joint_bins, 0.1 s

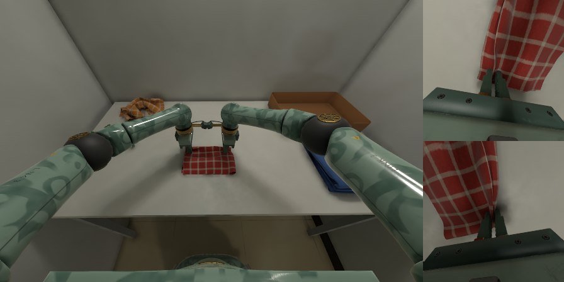R joints 85 8 -103 53 116 -82 -22, 568 -67 16, -4 6 -100, 100 2 -4, 9. L joints 74 15 -81 59 102 -96 -17, 566 102 17, -4 -6 -100, -100 0 4, 8. Torso joints 320. Base. Head 0 49. Camera 150 0 554, 66 0 -75, 0 -100 0

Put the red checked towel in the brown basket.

132 135 126 145 125 130 138 19 129 134 127 143 128 126 138 19 128 128 128 128 128 128
